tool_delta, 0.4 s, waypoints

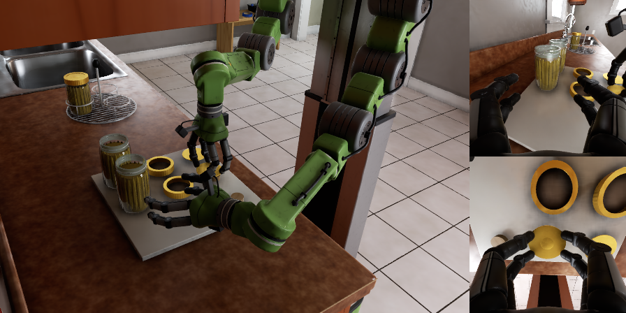R -40 593 898, 0 100 0, -62 0 79, 41, tips 19 -28 146, 18 29 146, -18 29 146, -18 -31 147. L -114 559 724, -79 21 58, 59 0 81, 94, tips 18 55 146, 18 -55 147, -18 -56 147, -18 55 147. Base. Camera 1555, 2 53 85, 100 -4 0

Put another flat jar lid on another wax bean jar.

R569523431500500466485t500507498i500488497m500488497r500514497 L500500499500500500499t500500500i500500500m500500500r500501500 B500500500
